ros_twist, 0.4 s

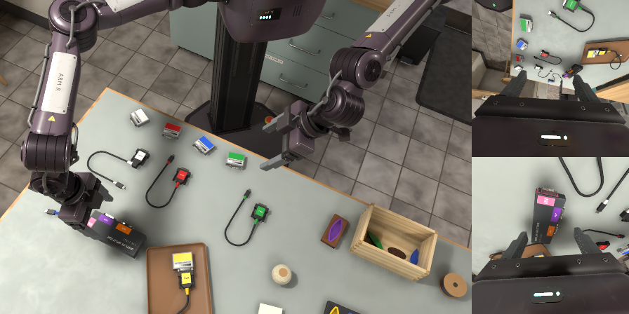R 500 -535 904, 13 30 -94, -92 40 0, 88. L 497 -145 1087, -19 -49 -85, 93 -35 -1, 88. Camera 926 -417 1895, -45 21 -87, 26 96 10

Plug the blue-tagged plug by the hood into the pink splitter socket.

right_twist: {linear: {x: -0.042, y: -0.063, z: -0.022}, angular: {x: 0.18, y: -0.10, z: -0.65}}
right_gripper: {position: 0.088}
left_twist: {linear: {x: 0.011, y: 0.005, z: -0.023}, angular: {x: -0.01, y: -0.02, z: 0.02}}
left_gripper: {position: 0.088}
